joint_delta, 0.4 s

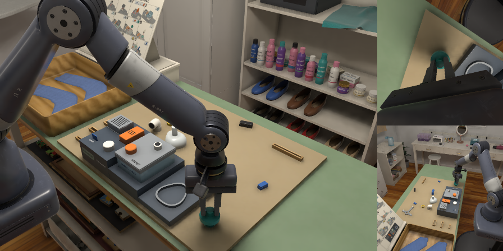R joints 49 51 78 0 50 85, 393 -384 63, 0 0 -100, -72 70 0, 20. Torso joints 537. Base. Camera -69 -800 716, 58 60 -56, 71 -70 -2

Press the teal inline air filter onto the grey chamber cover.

R438389578499533604480 B500500500
